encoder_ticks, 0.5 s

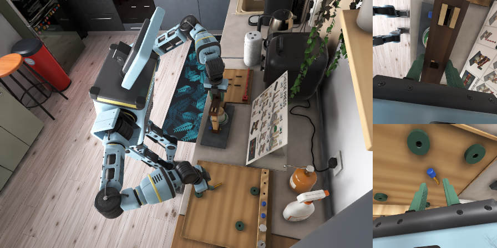R joints 127 84 -114 119 -99 61 -164, 451 -400 969, 36 13 -92, -36 93 -1, 34. L joints 136 12 -104 86 117 -83 -30, 478 10 1105, 0 -2 -100, 98 -18 0, 43. Torso joints 457. Base. Camera 570 -783 2028, -21 55 -81, 98 12 -17
3497,3002,748,3407,927,2741,182,34,3599,2184,861,3032,3375,1106,1703,43,457,0,0,2048

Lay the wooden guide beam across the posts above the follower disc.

3497,3001,748,3407,927,2741,182,34,3563,2180,822,3058,3338,1161,1721,33,457,0,0,2048
